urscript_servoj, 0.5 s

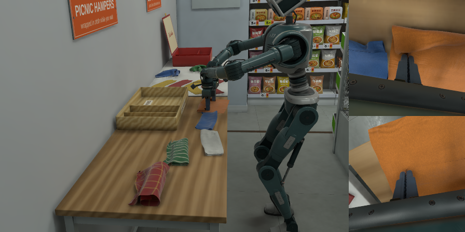R joints 72 28 -94 94 74 -79 -103, 444 -93 16, -1 0 -100, 16 99 0, 2. L joints 74 25 -96 87 76 -78 55, 472 87 16, 0 0 -100, -16 -99 0, 2. Torso joints 419. Base. Camera 362 2136 706, 14 -93 -34, -99 -13 -4
servoj([1.2654, 0.4930, -1.6428, 1.6436, 1.2919, -1.3799, -1.7916]) # right
rq_move(251) # right
servoj([1.3002, 0.4309, -1.6698, 1.5158, 1.3314, -1.3533, 0.9622]) # left
rq_move(251) # left
set_torso([0.419])
set_base([0.000, 0.000, 0.0000])

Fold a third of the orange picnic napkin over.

servoj([1.2572, 0.4957, -1.6463, 1.6387, 1.2856, -1.3715, -1.7968]) # right
rq_move(253) # right
servoj([1.2924, 0.4239, -1.6717, 1.5087, 1.3248, -1.3478, 0.9683]) # left
rq_move(255) # left
